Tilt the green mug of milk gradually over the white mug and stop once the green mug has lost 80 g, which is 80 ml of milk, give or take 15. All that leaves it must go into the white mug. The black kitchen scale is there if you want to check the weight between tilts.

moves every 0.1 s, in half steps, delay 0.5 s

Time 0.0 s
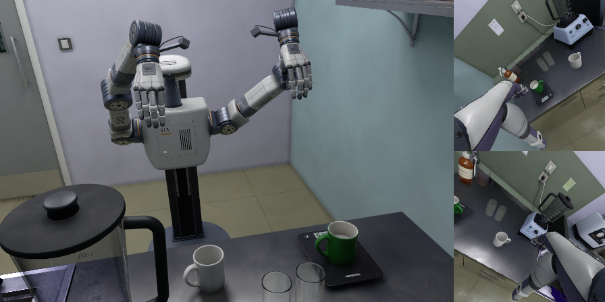C525 R454580481500600500516500401096t515488623i521606624m504606625r487607622l472604602e404583551 L547579525500600500484500599096t515512623i521394624m504394625r487393622l472396602e558587607

hold
B500499494
B500496479
B500493461
B500491448
B501490443
B502491449
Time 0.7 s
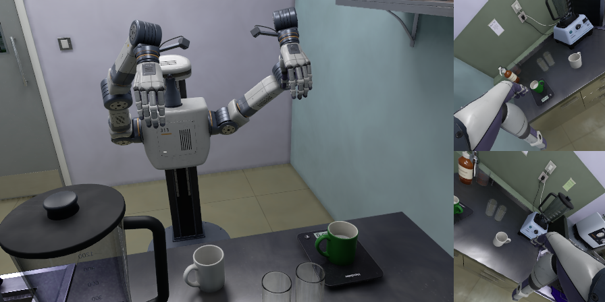C525 R453580481500600500515500401096t515488623i521606624m504606625r487607622l472604602e404583551 L547579524500600500484500599096t515512623i521394624m504394625r487393622l472396602e558587606

B501494464
B500497484
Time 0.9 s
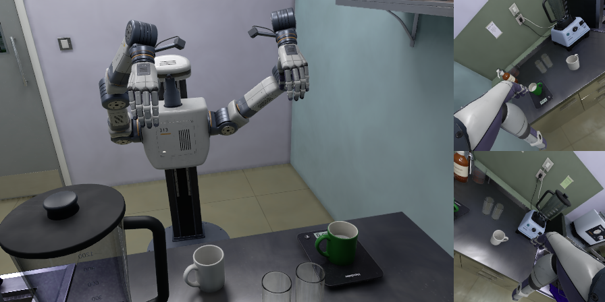C525 R444579480500600500510500401096t515488623i521606624m504606625r487607622l472604602e398583553 L540579519500600500490500599096t515512623i521394624m504394625r487393622l472396602e555587600

hold
hold
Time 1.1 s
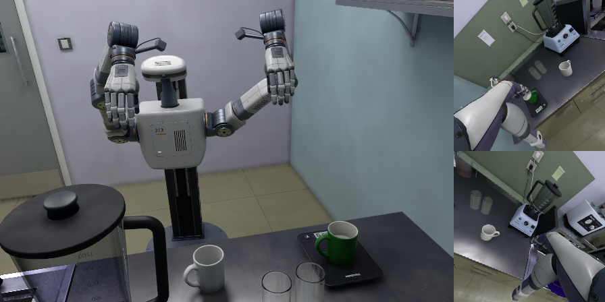C525 R427580479500600500501500400096t515488623i521606624m504606625r487607622l472604602e389583556 L526579509500600500498500600096t515512623i521394624m504394625r487393622l472396602e549587589

hold
hold
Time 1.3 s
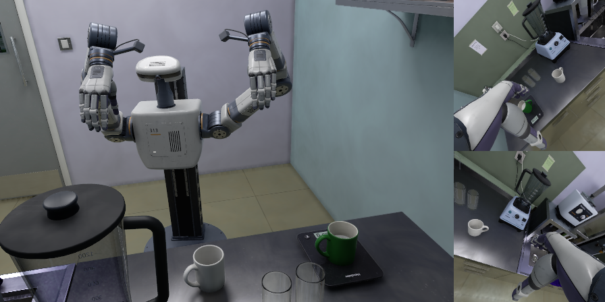C525 R415580479501600500495500400096t515488623i521606624m504606625r487607622l472604602e382583559 L516579503501600500505500600096t515512623i521394624m504394625r487393622l472396602e544587582

hold
hold
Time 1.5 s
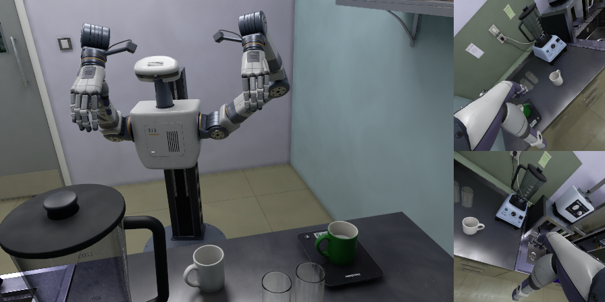C525 R415579480500600500495500400096t515488623i521606624m504606625r487607622l472604602e381583559 L516579503500600500505500600096t515512623i521394624m504394625r487393622l472396602e543587581

hold
hold
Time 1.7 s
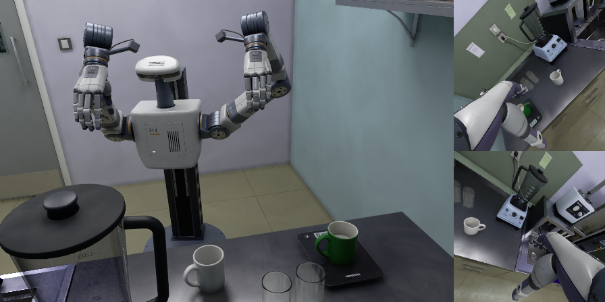C525 R416580480500600500495500400096t515488623i521606624m504606625r487607622l472604602e382583559 L517579503500600500505500600096t515512623i521394624m504394625r487393622l472396602e544587582

hold
hold
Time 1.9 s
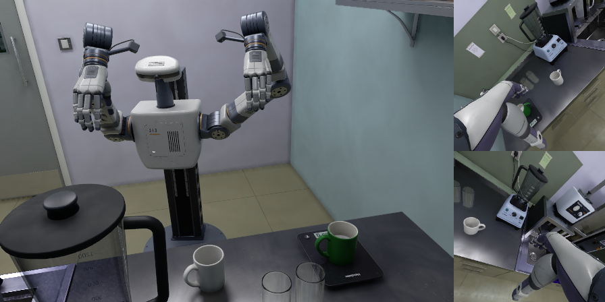C525 R415580480500600500495500400096t515488623i521606624m504606625r487607622l472604602e382583559 L516579503500600500505500600096t515512623i521394624m504394625r487393622l472396602e544587581

R500494500e500494500 L500494500e500494500
R500482500e500482500 L500482500e500482500
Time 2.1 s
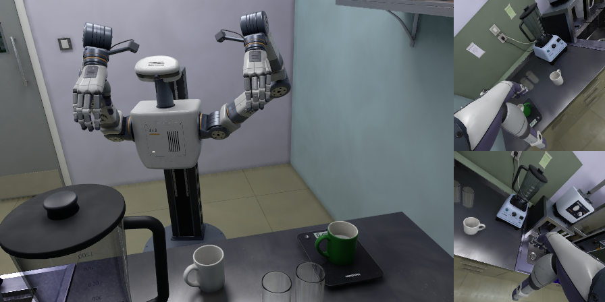C525 R415580480500600500495500400096t515488623i521606624m504606625r487607622l472604602e382583559 L516579503500600500505500600096t515512623i521394624m504394625r487393622l472396602e544587581

R500466500e502466500 L500466500e500466500
R500450500e512456503 L500452502e498454498
R500440500e532450506 L500440502e492446498
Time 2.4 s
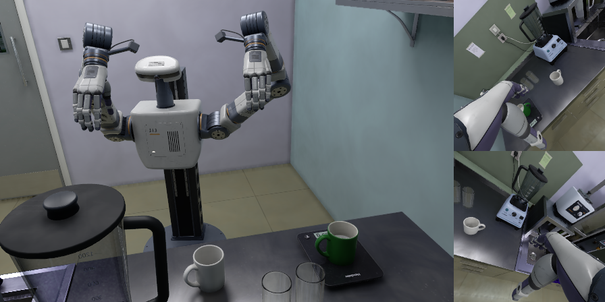C525 R415580480500600500495500400096t515488623i521606624m504606625r487607622l472604602e382583559 L516579503500600500505500600096t515512623i521394624m504394625r487393622l472396602e544587581

R502444500e522450505 L500444500e494448498
R502450500e512452503 L500450500e496450498
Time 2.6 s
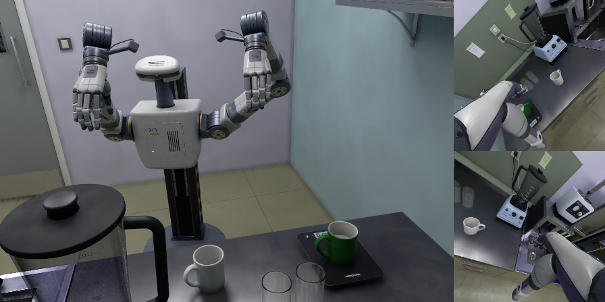C525 R415578480500600500495500400096t515488623i521606624m504606625r487607622l472604602e382582559 L516578503500600500505500600096t515512623i521394624m504394625r487393622l472396602e544586581

R498454500e502454500 L500454498e500454500
R498456500e494456498 L498458498e502456500
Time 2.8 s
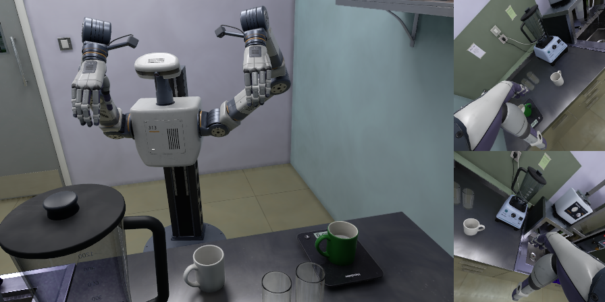C525 R415574480500600500495500400096t515488623i521606624m504606625r487607622l472604602e383577559 L516573503500600500505500600096t515512623i521394624m504394625r487393622l472396602e543581581

R500456500e496456498 L500456500e502456500
R500454500e500454500 L500454500e502454500
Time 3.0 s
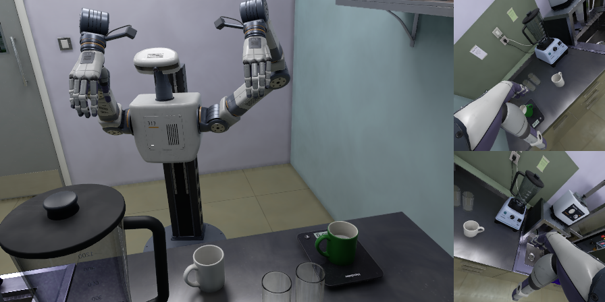C525 R416568480500600500495500400096t515488623i521606624m504606625r487607622l472604602e386572560 L516567503500600500505500600096t515512623i521394624m504394625r487393622l472396602e543576581

R500454498e500454500 L502454500e500454500
R500454500e498454500 L500454500e500454500
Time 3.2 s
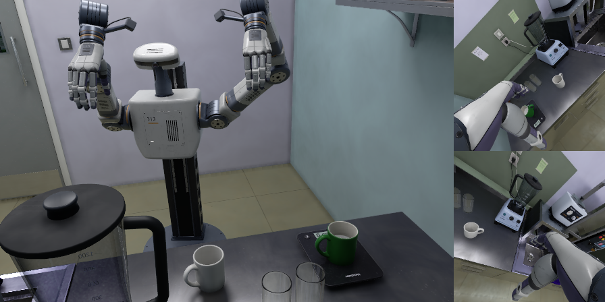C525 R415563480500600500495500400096t515488623i521606624m504606625r487607622l472604602e387568560 L516563503500600500505500600096t515512623i521394624m504394625r487393622l472396602e542571581

R500456500e494454498 L500456500e502456500
R500466500e474456493 L500464500e506460502
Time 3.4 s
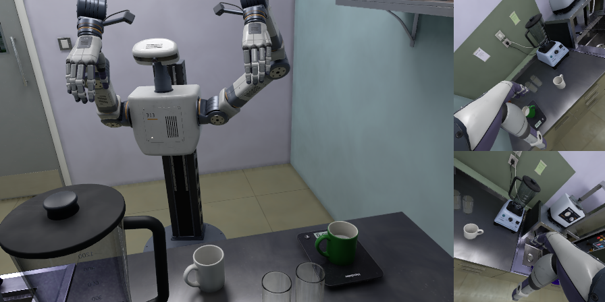C525 R415559480500600500495500400096t515488623i521606624m504606625r487607622l472604602e386563560 L516559503500600500505500600096t515512623i521394624m504394625r487393622l472396602e543567581

R500478500e468468492 L500478500e510472504
Re480486495
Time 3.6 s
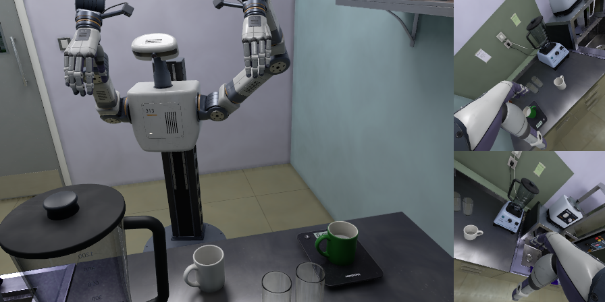C525 R415554480500600500495500400096t515488623i521606624m504606625r487607622l472604602e386559560 L516554503500600500505500600096t515512623i521394624m504394625r487393622l472396602e543563581

R500500498
hold
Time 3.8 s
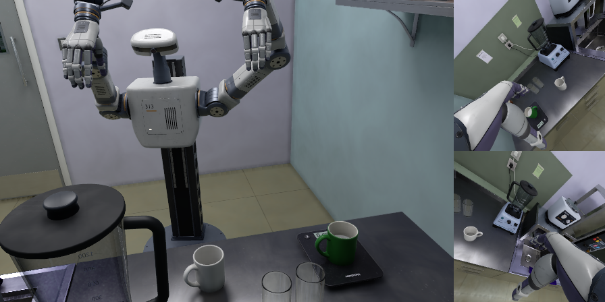C525 R415550480500600500495500400096t515488623i521606624m504606625r487607622l472604602e386554560 L516549503500600500505500600096t515512623i521394624m504394625r487393622l472396602e543558581

hold
hold
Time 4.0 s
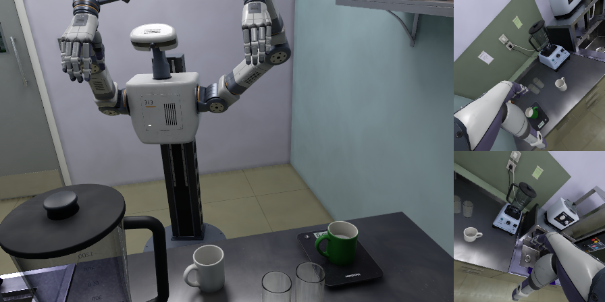C525 R415547480500600500495500400096t515488623i521606624m504606625r487607622l472604602e382551559 L516547503500600500505500600096t515512623i521394624m504394625r487393622l472396602e544555581

hold
Le501510488
